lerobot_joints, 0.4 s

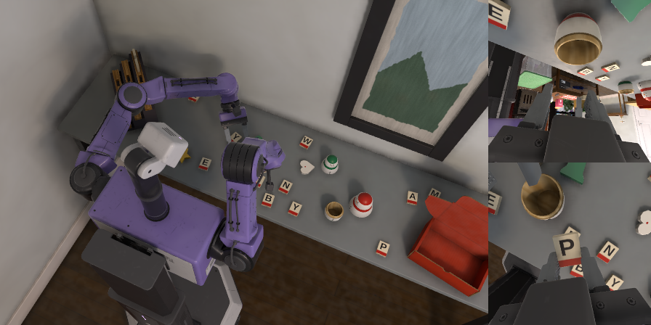R joints 161 -11 6 130 52 -27 -65, 428 -162 128, 20 17 -97, 65 -76 0, 35. L joints 100 11 64 64 3 -93 97, 486 -45 144, -52 -47 -72, 57 -81 12, 52. Torso joints 676. Base. Camera -309 -397 1595, 44 18 -88, 41 -91 2
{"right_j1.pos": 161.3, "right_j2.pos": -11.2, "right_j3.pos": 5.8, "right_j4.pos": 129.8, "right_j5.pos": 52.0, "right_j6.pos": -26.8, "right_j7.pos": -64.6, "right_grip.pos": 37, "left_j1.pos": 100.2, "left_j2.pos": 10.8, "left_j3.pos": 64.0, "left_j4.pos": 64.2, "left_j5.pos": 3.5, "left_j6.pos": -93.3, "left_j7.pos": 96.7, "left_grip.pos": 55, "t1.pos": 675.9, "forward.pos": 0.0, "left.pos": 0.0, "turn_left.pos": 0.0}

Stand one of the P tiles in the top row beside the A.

{"right_j1.pos": 156.0, "right_j2.pos": -9.2, "right_j3.pos": 10.5, "right_j4.pos": 127.4, "right_j5.pos": 50.9, "right_j6.pos": -20.1, "right_j7.pos": -68.8, "right_grip.pos": 27, "left_j1.pos": 94.5, "left_j2.pos": 5.5, "left_j3.pos": 64.1, "left_j4.pos": 56.7, "left_j5.pos": 10.5, "left_j6.pos": -92.2, "left_j7.pos": 103.7, "left_grip.pos": 55, "t1.pos": 676.2, "forward.pos": 0.0, "left.pos": 0.0, "turn_left.pos": 0.0}
